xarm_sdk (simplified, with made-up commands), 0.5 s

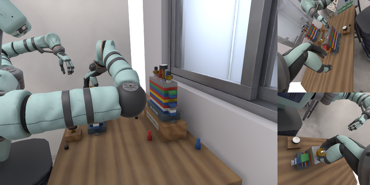R 415 32 981, 0 -1 -100, -40 92 -1, 21, tips 11 23 104, 20 57 105, 5 56 104. L 372 340 1041, 0 0 -100, -50 87 0, 34, tips 13 -16 104, 20 -62 105, 5 -63 105. Base. Camera 221 -668 1180, 50 82 -28, 84 -53 -5
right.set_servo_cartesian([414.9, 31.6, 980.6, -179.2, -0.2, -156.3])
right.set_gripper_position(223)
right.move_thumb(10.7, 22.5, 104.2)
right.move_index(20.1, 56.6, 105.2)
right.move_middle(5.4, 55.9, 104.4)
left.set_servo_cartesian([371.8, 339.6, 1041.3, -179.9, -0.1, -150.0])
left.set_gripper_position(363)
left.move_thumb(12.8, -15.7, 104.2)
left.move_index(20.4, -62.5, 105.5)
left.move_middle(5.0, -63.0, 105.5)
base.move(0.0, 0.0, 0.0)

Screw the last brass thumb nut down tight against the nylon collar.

right.set_servo_cartesian([413.1, 30.8, 980.2, -179.7, 0.4, -204.1])
right.set_gripper_position(70)
right.move_thumb(16.9, 41.5, 98.2)
right.move_index(19.1, 48.4, 102.6)
right.move_middle(5.3, 48.8, 101.8)
left.set_servo_cartesian([371.2, 339.3, 1041.6, -179.9, -0.1, -150.0])
left.set_gripper_position(364)
left.move_thumb(13.0, -15.8, 104.2)
left.move_middle(4.9, -63.1, 105.4)
base.move(-0.1, 0.0, 0.0)
